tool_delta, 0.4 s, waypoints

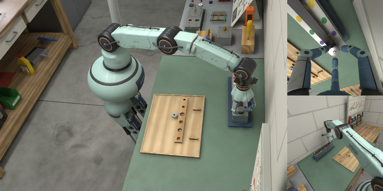R 264 1162 935, -1 100 0, 22 0 -98, 37, tips 0 -26 147, 23 13 146, -23 14 147. Base. Camera 1270, -12 72 68, 99 16 0

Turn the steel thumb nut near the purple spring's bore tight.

R500500500500500501492t500500500i496498500m505497500 B500500500
